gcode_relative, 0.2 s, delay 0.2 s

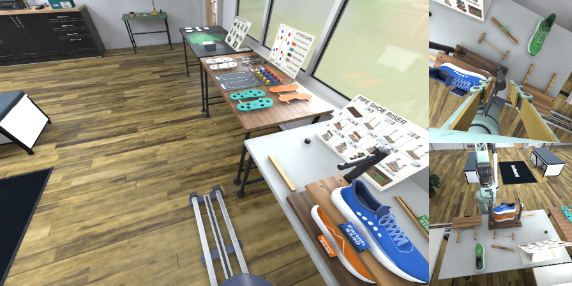R 424 -231 382, 1 0 -100, -31 -95 0, 49. Base. Head 37 48. Camera 43 258 731, 53 41 -74, 61 -80 0

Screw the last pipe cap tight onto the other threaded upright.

G91 G1 X18.6 Y8.2 Z12.8 A0.3 B0.0 C6.1 S48.6
